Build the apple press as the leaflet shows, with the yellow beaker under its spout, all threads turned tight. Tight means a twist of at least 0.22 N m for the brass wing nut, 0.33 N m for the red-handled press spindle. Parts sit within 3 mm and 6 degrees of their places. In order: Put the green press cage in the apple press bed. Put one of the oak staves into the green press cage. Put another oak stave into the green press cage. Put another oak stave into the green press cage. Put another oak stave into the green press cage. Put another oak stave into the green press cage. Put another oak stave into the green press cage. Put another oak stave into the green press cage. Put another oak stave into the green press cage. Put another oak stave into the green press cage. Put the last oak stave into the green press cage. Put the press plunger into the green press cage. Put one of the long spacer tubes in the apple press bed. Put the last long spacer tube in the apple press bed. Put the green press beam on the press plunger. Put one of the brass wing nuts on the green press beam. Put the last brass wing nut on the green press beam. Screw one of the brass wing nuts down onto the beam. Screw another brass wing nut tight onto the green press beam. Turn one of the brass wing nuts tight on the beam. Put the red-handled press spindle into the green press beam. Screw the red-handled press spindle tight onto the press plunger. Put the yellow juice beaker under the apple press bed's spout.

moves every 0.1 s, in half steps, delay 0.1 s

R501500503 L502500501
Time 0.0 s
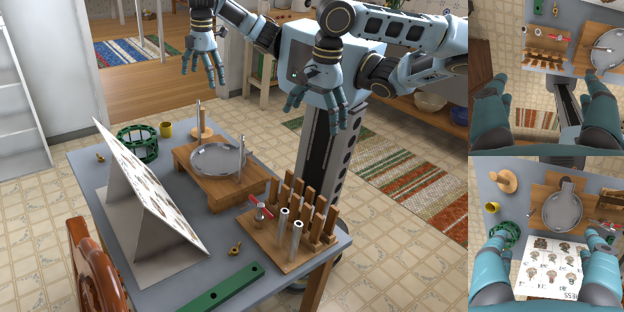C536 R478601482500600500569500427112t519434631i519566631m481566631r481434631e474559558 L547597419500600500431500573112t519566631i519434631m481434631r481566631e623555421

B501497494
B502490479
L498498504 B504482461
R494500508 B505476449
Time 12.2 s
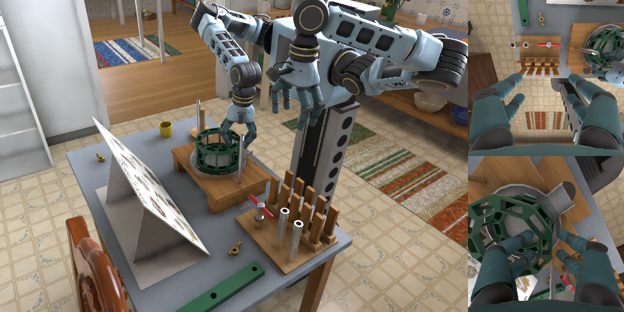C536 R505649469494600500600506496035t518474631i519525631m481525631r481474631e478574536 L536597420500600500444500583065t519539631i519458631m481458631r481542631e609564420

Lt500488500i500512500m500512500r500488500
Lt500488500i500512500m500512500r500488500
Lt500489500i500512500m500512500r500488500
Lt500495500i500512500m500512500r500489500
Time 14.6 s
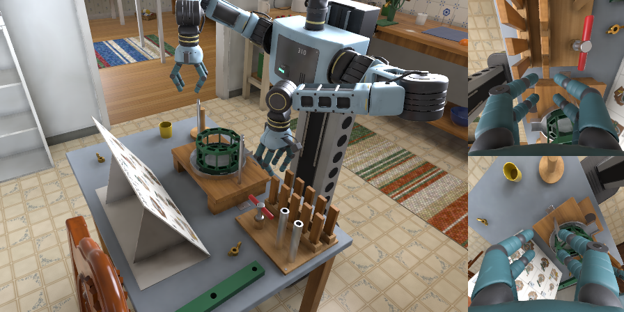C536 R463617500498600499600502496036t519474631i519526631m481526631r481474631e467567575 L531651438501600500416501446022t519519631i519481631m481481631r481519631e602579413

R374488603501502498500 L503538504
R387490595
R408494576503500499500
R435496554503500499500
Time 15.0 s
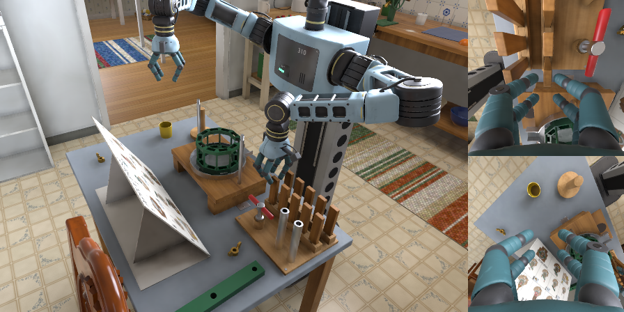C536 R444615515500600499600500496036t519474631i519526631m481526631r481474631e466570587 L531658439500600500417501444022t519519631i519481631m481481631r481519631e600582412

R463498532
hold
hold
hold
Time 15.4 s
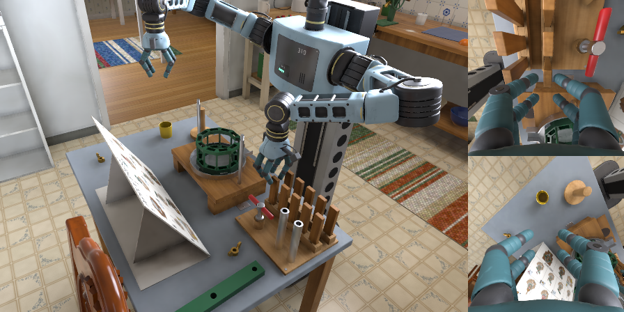C536 R438614520500600500600500496036t519474631i519526631m481526631r481474631e466572590 L531658439500600500417501445022t519519631i519481631m481481631r481519631e600582412

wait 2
Lt500495500i500505500m500505500r500495500
hold
Lt500495500i500505500m500505500r500495500
Lt500495500i500505500m500505500r500495500
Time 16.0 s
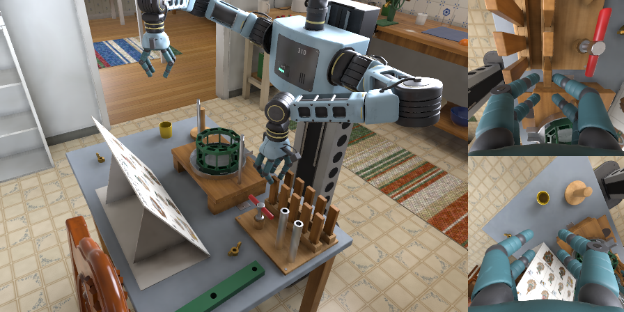C536 R438614520500600500600500496036t519474631i519526631m481526631r481474631e466572590 L531658439500600500417501445016t519516631i519484631m481484631r481516631e600582412

Lt500495500i500505500m500505500r500495500
Lt500496499i500506498m500506498r500494498
Lt500489494i500518491m500516492r500484492
Lt500483491i500526485m500523486r500477486
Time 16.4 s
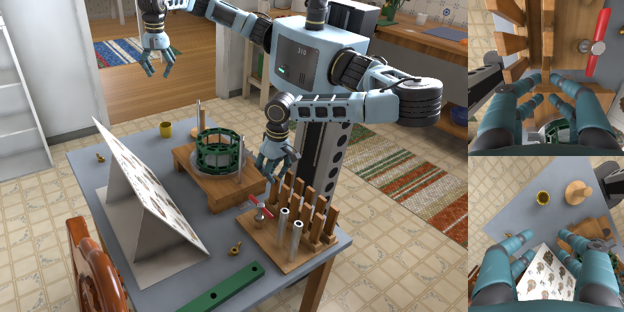C536 R438614520500600500600500496036t519474631i519526631m481526631r481474631e466572590 L531658439500600500417501445009t519512632i519487632m481489631r481511631e600582412

L502480501t500486493i500522488m500517491r500483491
L502440501t500486494i500522489m500516492r500484492
L502398501t500485493i500523488m500516491r500484491
L502364501m500517491
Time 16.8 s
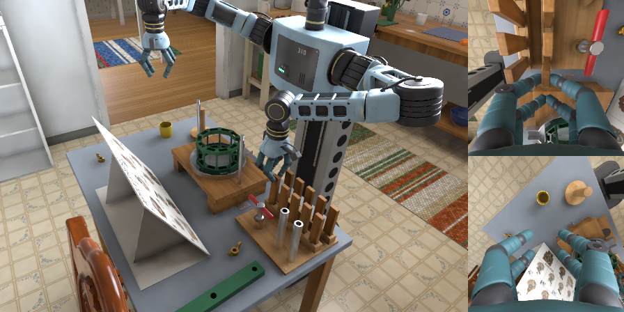C536 R438614520500600500600500496036t519474631i519526631m481526631r481474631e466572590 L531655439500600500417500444006t519511630i519489631m481495628r481506628e601582412

L495350509498508499500
L483346523498524499500e484442514
L465360545500550500500e452434518
L444388572500580500500t500486494m500515492r500484492e420428524
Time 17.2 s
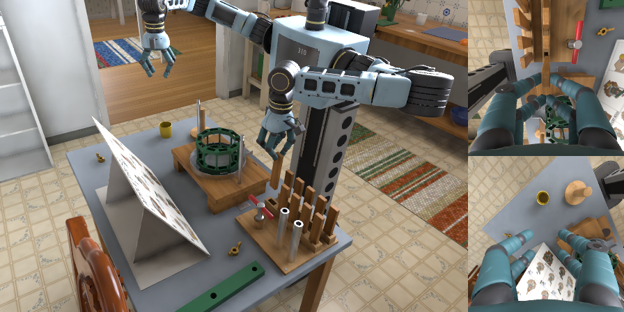C536 R438614520500600500600500496036t519474631i519526631m481526631r481474631e466572590 L530634439500600500415500447006t519511630i519489631m481495628r481506628e602576414

L427416593501604498500
L415434607500618500500
L412448612500624500500i500522489r500485492
L410462616500628500500
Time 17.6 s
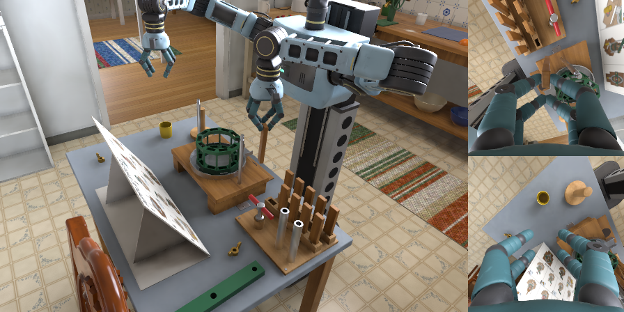C536 R438614520500600500600500496036t519474631i519526631m481526631r481474631e466572590 L520619451500600499400500491006t519511630i519489631m481495629r481506629e589566417

L410474616502628501500e371480557
L410486616502628501500t500487494i500521489m500514492r500486492e375492563
L411494614502628501500e379502568
L412498612502624501500e385510573
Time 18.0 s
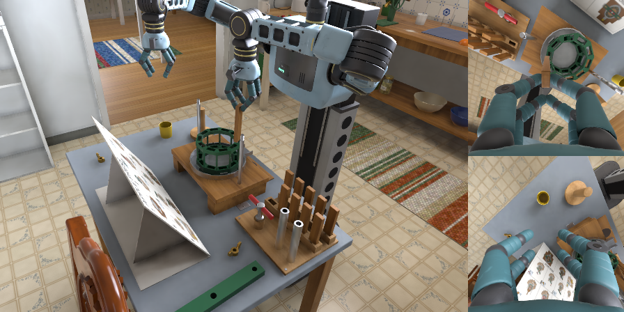C536 R438614520500600500600500496036t519474631i519526631m481526631r481474631e466572590 L506614467501600499416501554006t519511630i519489631m481495629r481506629e569562425

L424506598502610501500
L443520574504582502500
L467526546503552504500
L485522524
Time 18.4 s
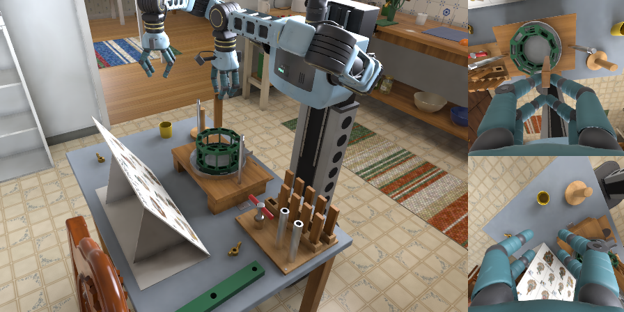C536 R437615520500600500600500496036t519474631i519526631m481526631r481474631e466572590 L493614482501600499461501592006t519511630i519489631m481495629r481506629e553564435

L495512509501512503500
hold
hold
hold
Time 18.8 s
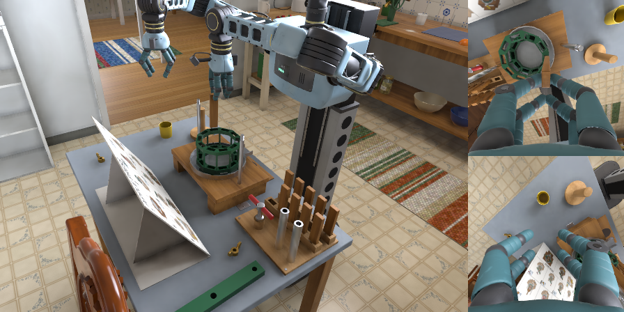C536 R438614520500600500600500496036t519474631i519526631m481526631r481474631e466572590 L491617485500600500472500596006t519511630i519489631m481495629r481506629e550565437

hold
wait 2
L504500497
L505500496
hold
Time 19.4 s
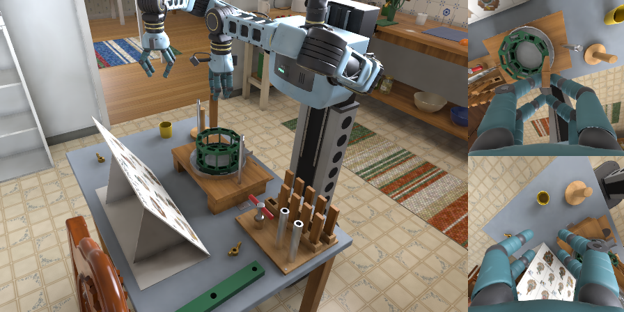C536 R438614520500600500600500496036t519474631i519526631m481526631r481474631e466572590 L491617485500600500472500596006t519511630i519489631m481495629r481506629e550565437

hold
hold
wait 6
L504504500498500499500
L504508500495500497500
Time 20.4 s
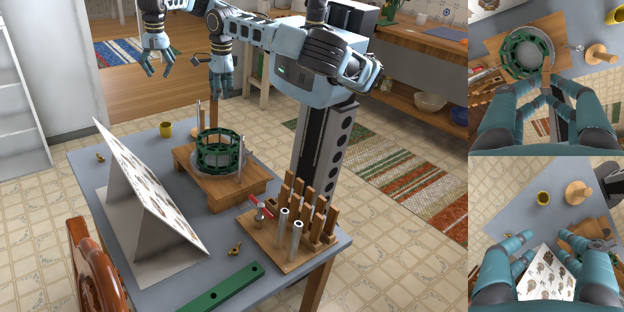C536 R438614520500600500600500496036t519474631i519526631m481526631r481474631e466572590 L491617485500600500472500596006t519511630i519489631m481495629r481506629e550565436

L504510500
L502512501
L502514501
L503514499
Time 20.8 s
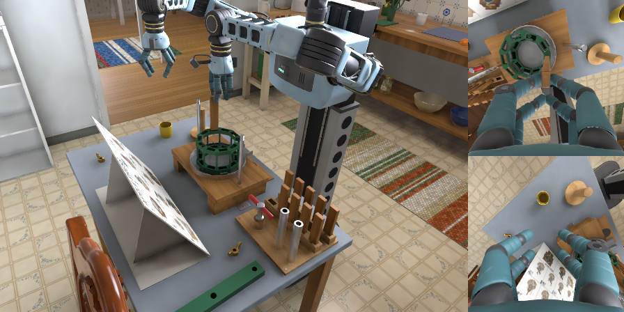C536 R438614520500600500600500496036t519474631i519526631m481526631r481474631e466572590 L491619485501600498472503596006t519511630i519489631m481495629r481506629e550566437

hold
L503506499
L504502500
hold
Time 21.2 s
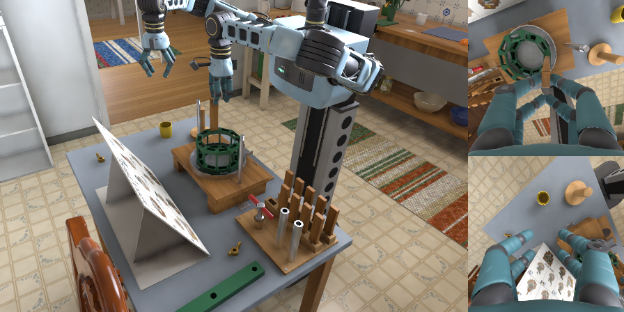C536 R438614520500600500600500496036t519474631i519526631m481526631r481474631e466572590 L491621485501600498472503596006t519511630i519489631m481495629r481506629e549566437

hold
hold
L503514499
L503532499
L503552499
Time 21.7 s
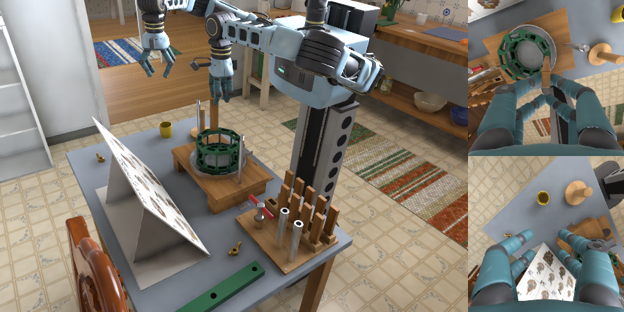C536 R438614520500600500600500496036t519474631i519526631m481526631r481474631e466572590 L491621485501600498472503596006t519511630i519489631m481495629r481506629e549566437

L503566499
L503570499
L504566500
L504554500
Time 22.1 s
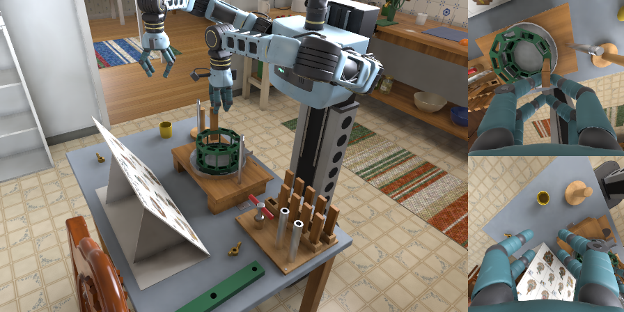C536 R438614520500600500600500496036t519474631i519526631m481526631r481474631e466572590 L491630485501600498472503596006t519511630i519489631m481495629r481506629e548570436

L504544500
L503534499
L502528501
L503518499
